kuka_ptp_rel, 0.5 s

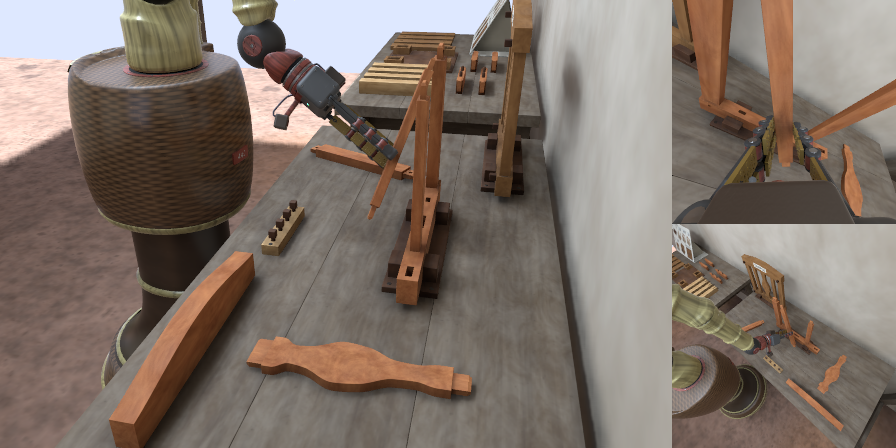R joints 25 7 51 110 -32 -43 -29, 589 -149 180, 80 2 -60, 38 -79 48, 27. Torso joints 208. Base. Camera 894 -1063 553, -35 81 -47, 92 39 -2

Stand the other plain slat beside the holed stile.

PTP_REL {A1 -6.94, A2 5.16, A3 4.26, A4 -3.03, A5 6.35, A6 -18.98, A7 20.64}
GRIP(0.0)
